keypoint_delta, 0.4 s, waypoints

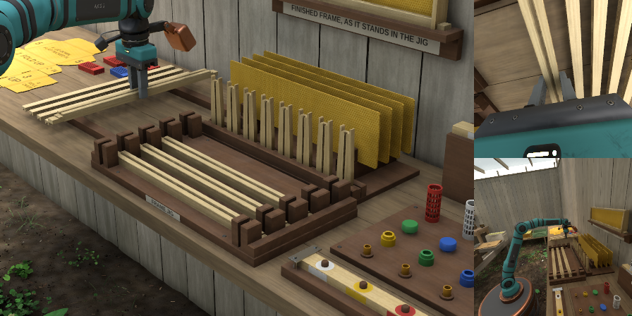R -252 672 1802, 0 100 0, -65 0 76, 27. Base. Camera 1550, -1 43 90, 100 2 0

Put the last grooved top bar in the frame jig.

R569444394487499527511499473
